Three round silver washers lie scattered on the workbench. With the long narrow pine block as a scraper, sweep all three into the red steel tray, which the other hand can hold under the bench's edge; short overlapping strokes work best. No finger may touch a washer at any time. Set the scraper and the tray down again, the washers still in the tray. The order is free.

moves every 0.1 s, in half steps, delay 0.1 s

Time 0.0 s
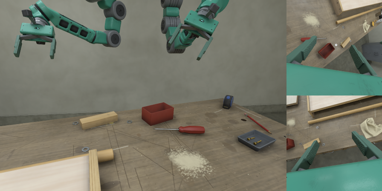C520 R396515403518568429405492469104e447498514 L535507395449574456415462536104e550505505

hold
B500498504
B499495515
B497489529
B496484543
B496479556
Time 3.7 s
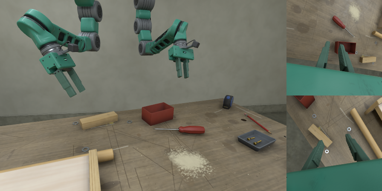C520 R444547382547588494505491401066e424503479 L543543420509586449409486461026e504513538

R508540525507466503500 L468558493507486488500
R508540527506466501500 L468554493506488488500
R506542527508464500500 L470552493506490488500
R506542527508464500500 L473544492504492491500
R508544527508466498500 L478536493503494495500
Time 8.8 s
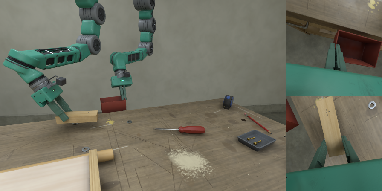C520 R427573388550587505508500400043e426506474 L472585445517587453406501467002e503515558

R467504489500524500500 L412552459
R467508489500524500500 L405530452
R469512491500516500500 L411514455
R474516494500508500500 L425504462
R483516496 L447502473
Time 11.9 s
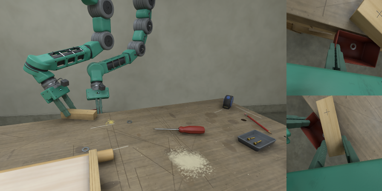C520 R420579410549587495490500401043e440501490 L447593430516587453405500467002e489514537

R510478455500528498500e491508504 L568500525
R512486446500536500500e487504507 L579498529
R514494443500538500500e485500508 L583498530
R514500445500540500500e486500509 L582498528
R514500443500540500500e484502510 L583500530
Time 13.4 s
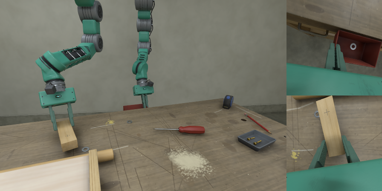C520 R432577368526587457414500449043e424505488 L509593451516587453405499468002e499513573

R519524504500498500500e493502497 L517498504
R531512511500494500500e491500504
R545502516500486500500e487498507
R554502522500478498500e487498507
R557500526500474498500e487498505
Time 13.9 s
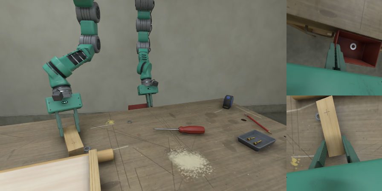C520 R440581370528587459417500444043e422505489 L512593452516587453405500467002e499513573

R556500528500472500500e487498505
R556500530500470500500e486498503
R555500532500470498500e486498503
R553500533500470498500e486500503
R551500535500470498500e486500503
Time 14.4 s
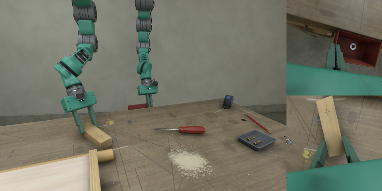C520 R454581378538587468435500424043e418505490 L512593452516587453405500467002e499513573

R548500540500468498500e486498503
R545500543500468500500e486496503
R543500545500470500500e484496504
R540500548500474498500e483496506
R537500551500476498500e480494511
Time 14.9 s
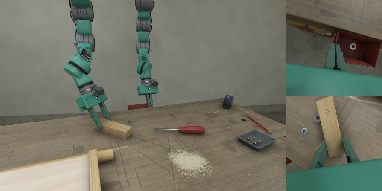C520 R466581389545587479459500409043e414504492 L512593452516587453405500467002e499513573

R535500553500478498500e476492514
R534500556500480500500e475490514
R530500557500482500500e472490513
R528500559500482498500e468488514
R525500562501484498500e466488514
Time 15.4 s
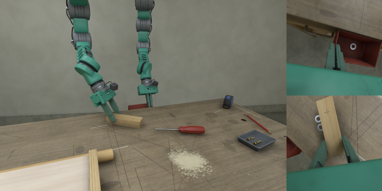C520 R475581404548587488476499403043e407501496 L512593452516587453405500467002e499513573

R523500562501488498500e462494515 Le500498502
R520500559500490498500e460494513
R515500548500492500500e463496509 Le500498502
R511502537e472500504 Le500496502
R508500519
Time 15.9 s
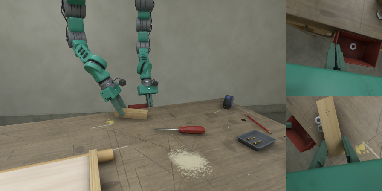C520 R480581419549587493486500401043e397500499 L512593452516587453406500467002e499513573

R503500505500498498500
hold
hold
R503500512500494500500 Le501490496
R505500523500488500500
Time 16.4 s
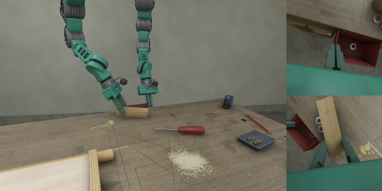C520 R480581420550587494487500401043e397499499 L512593452516587453405500467002e499512573

R507500529500484500500 L498498499
R507500529500484500500
R507500529500484498500e487506499 L498498499e500498502
R504500526500486498500 Le500498498
R503500524500488500500
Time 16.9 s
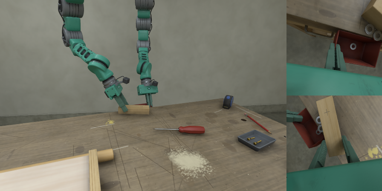C520 R482581428550587500501500400043e393498498 L511593452516587453406500467002e499511573

R503500522502490500500
R501500514
hold
hold
R502500500500500500500
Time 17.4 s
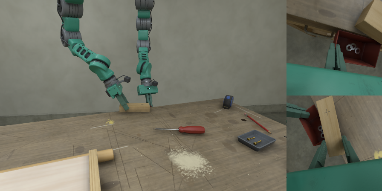C520 R482581432550587504507500400043e392498498 L511593452516587453405500467002e499511573

hold
hold
R499490486 L500488508
R497482470500504498500 L502474518
R498476445500514500500 L509456522
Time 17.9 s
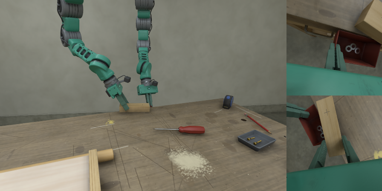C520 R482580430550587503507500400043e394498499 L511591453516587453405500467002e499510575

R493480428500526500500 L515438519
R494486411500534500500 L519422512
R491496410500534500500 L524420505
R492506422498526500500 L532434488
R493514442498516500500 L538452471
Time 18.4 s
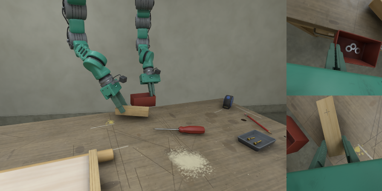C520 R480577410550586492482501402043e404503495 L516574457516587453405500468002e496507580

R495522470 L546472452
R499520488500504500500 L556490440
R500512498 L561498428
L562500424
R502500500 L559504429
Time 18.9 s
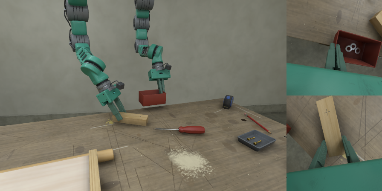C520 R479581404549587489477500403043e406504493 L530570442516587453405500467002e497511561

L552510441
R500500500 L534522461
L517528477
L506528492
L502522500
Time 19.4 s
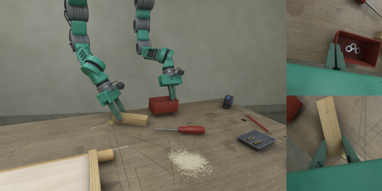C520 R479581404549587489477500403043e406505493 L540575431516587453405500467002e500513550

hold
hold
hold
R500500500500500500523 L498502500500500500520
hold
hold
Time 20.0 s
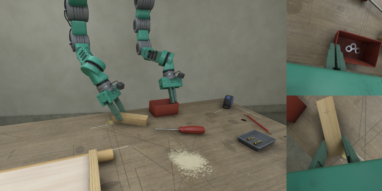C520 R480581404549587489477500403043e406505493 L540577431516587453405500467002e500513550

L500502500
hold
hold
hold
hold
